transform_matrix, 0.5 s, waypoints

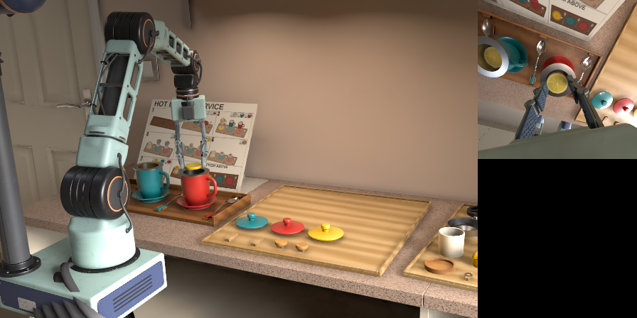R 546 124 951, -1 0 -100, 55 -83 -1, 48. Base. Camera -829 -866 1411, 82 50 -27, 50 -86 -6
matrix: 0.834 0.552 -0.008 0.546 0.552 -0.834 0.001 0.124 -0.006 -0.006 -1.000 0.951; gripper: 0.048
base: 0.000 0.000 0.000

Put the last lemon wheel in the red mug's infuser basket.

matrix: 0.832 0.555 -0.005 0.546 0.555 -0.832 0.001 0.124 -0.003 -0.003 -1.000 0.943; gripper: 0.047
